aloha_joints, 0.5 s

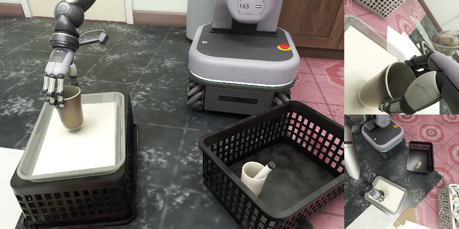R joints 128 33 -19 72 54 -26 -84, 576 -441 276, 7 0 -100, 100 1 7, 61, tips 13 5 105, 18 80 105, 3 79 105, -10 75 102. Torso joints 120. Camera 1085 -74 636, -79 -16 -59, -20 98 0
[2.239, 0.575, -0.323, 1.256, 0.943, -0.446, -1.463, 0.76, 0.013, 0.005, 0.105, 0.018, 0.080, 0.105, 0.003, 0.079, 0.105, -0.010, 0.075, 0.102, 0.120]

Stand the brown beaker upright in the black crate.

[2.322, 0.510, -0.406, 1.270, 0.904, -0.512, -1.366, 0.58, 0.014, 0.024, 0.103, 0.018, 0.070, 0.107, 0.003, 0.074, 0.105, -0.010, 0.075, 0.102, 0.120]
